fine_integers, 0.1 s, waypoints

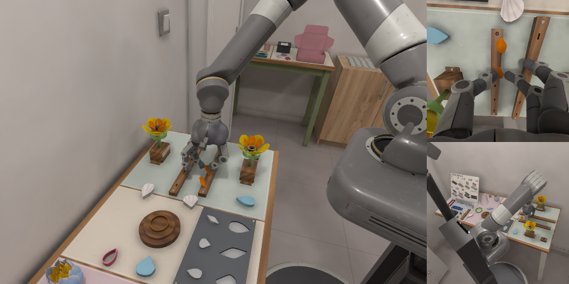R 523 68 63, 0 0 -100, 93 37 0, 12, tips 0 -11 175, 30 60 178, 0 24 178, -30 60 178. Camera 138 591 602, 48 -67 -57, -80 -60 5
52326,6837,6345,-17682,-25963,31,1213,0,-1109,17486,3034,6013,17822,0,2435,17819,-3034,6019,17842

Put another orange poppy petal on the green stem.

52169,6713,6145,-17698,-25967,14,1158,0,-1126,17484,3034,5966,17816,0,2478,17772,-3034,5968,17837
